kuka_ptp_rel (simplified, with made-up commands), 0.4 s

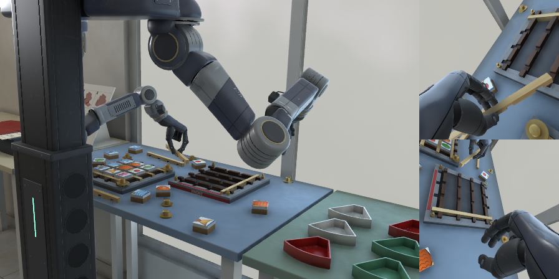R joints 76 50 -67 92 79 -88 -55, 442 -311 173, 0 0 -100, 50 87 0, 18, tips 15 30 124, 24 64 126, 7 64 125, -10 40 66, -22 39 60. L joints 45 17 -56 98 26 -72 -16, 485 131 83, -1 -2 -100, -87 50 0, 8, tips 15 -35 124, 23 -58 126, 6 -58 125, -10 -41 56, -22 -42 51. Torso joints 651. Base. Camera -691 -883 491, 78 58 -23, 60 -80 2

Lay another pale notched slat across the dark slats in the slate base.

R: PTP_REL {A1 0.06, A2 -0.08, A3 -0.05, A4 -0.01, A5 -0.05, A6 0.03, A7 -0.09}
R: GRIP(18.6)
L: PTP_REL {A1 -9.75, A2 9.65, A3 -2.66, A4 -10.41, A5 23.16, A6 3.30, A7 -19.57}
L: GRIP(0.0)
L: SET_ring({ring_x 0.4, ring_y -1.7, ring_z -0.6})
